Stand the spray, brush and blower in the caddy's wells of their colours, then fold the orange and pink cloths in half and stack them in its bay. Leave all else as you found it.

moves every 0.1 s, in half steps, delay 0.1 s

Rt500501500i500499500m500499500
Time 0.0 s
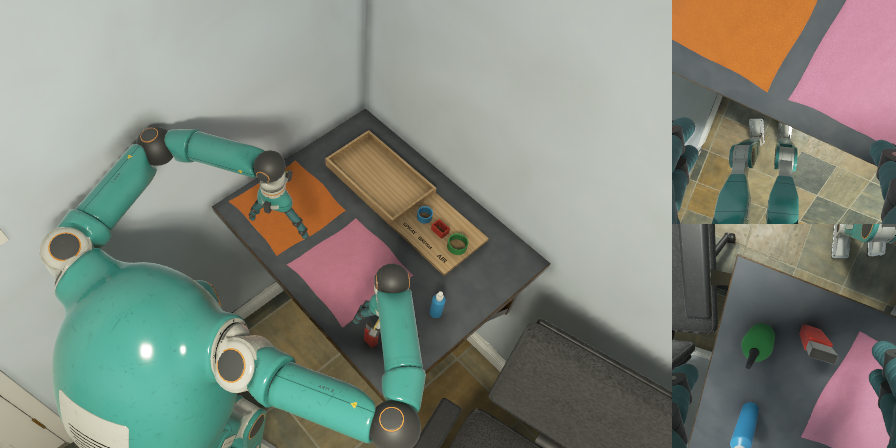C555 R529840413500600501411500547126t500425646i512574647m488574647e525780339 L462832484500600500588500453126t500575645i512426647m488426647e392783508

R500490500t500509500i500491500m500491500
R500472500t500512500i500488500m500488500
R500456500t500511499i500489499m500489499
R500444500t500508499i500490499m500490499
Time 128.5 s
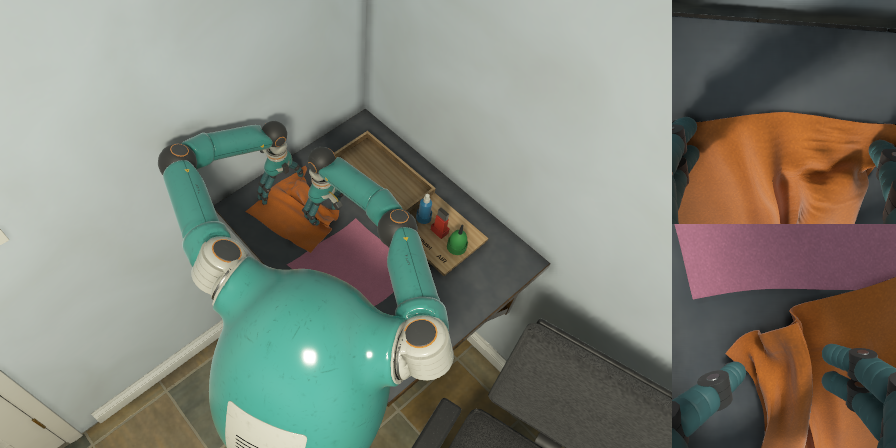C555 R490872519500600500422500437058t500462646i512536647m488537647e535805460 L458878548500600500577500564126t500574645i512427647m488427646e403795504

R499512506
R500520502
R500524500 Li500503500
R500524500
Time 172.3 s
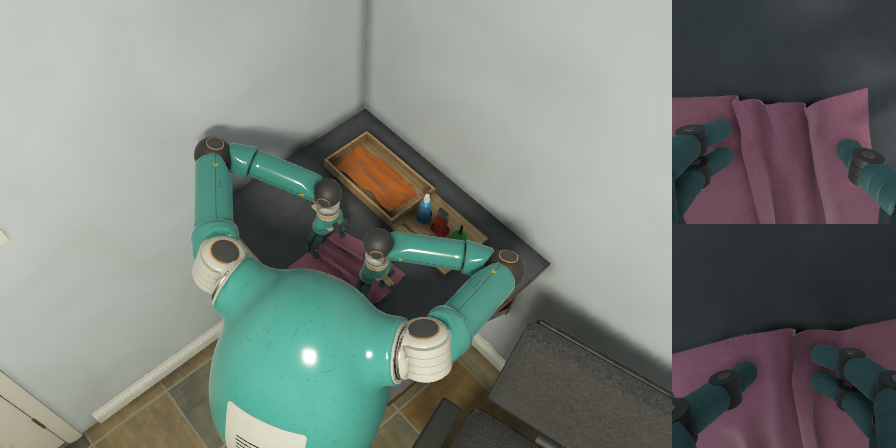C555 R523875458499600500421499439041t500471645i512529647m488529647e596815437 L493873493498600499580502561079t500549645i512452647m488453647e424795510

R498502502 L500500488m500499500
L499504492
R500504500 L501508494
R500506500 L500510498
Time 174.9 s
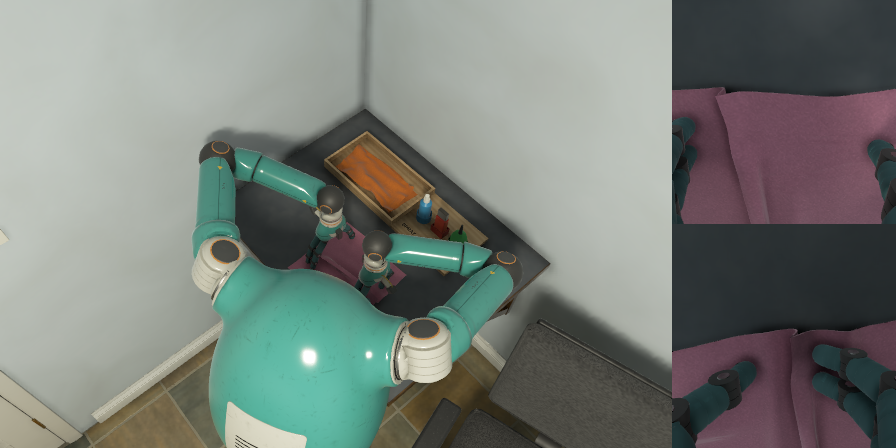C555 R523878458499600500421500439042t500470646i512529646m488529646e596817437 L495878492499600499580501560126t500573646i512426647m488425647e426799511

L507506507
L505508507t500505498
L505508507t500506498
Ri500501500 L505508507
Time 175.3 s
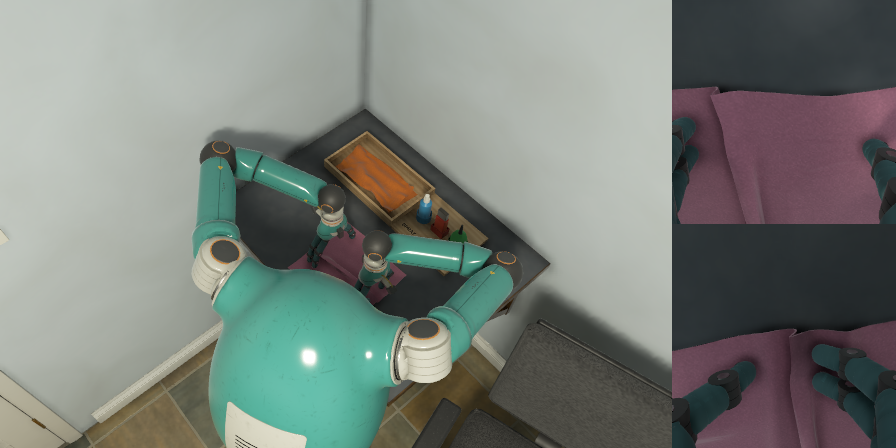C555 R523878458499600500421499439042t500470646i512529647m488529646e596817437 L496878493500600499580501560126t500570647i512426646m488426647e427799511

L507506507t500506498
L507506507
Rt500498500 Lt500506498
Lt500505498
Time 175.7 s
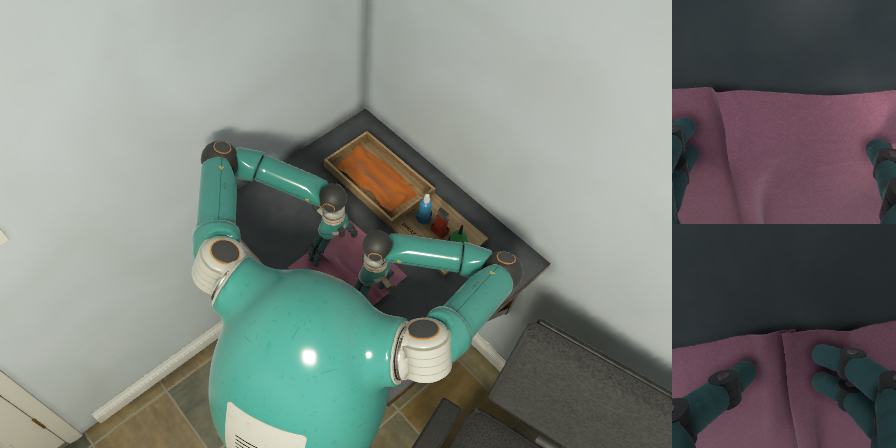C555 R523878458499600500421499439042t500470646i512529647m488529646e596817437 L497878493500600499580501560126t500572647i512426646m488426647e427800511

Lt500505498
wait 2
R500506500498500502500t500491500i500509500m500507500
R498506498t500480500i500520500m500516500 Lt500504498
R496504497498500502500t500476499i500523499
R498504498t500477499i500520499m500510500 Lt500504498
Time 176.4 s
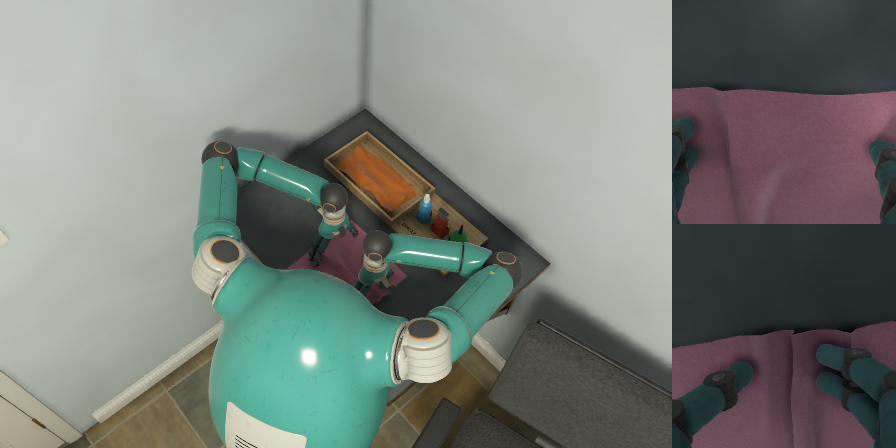C555 R522878458499600499421498439053t500465645i512536647m488535646e595817437 L497878494499600499580501560126t500575646i512426646m488426647e428800511

R498504498t500483499i500510499
R497504495i500498500
R495504495t500505501i500496501m500497500
R495502495t500516501i500493501m500494500 Lt500502499
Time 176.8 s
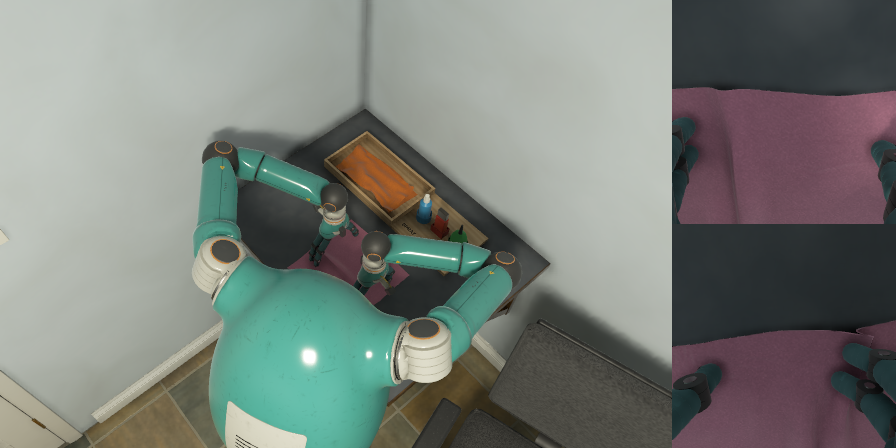C555 R522878457498600499421498439087t500443644i512551646m488544646e595818437 L498878494499600499580501560126t500576645i512426646m488426646e428800511

R495502495t500522501i500490501m500491500
R495504495t500520499i500490500m500492499 Lt500501500
R493504493t500514500i500494500
R493504493i500495500m500496500 Lt500501500
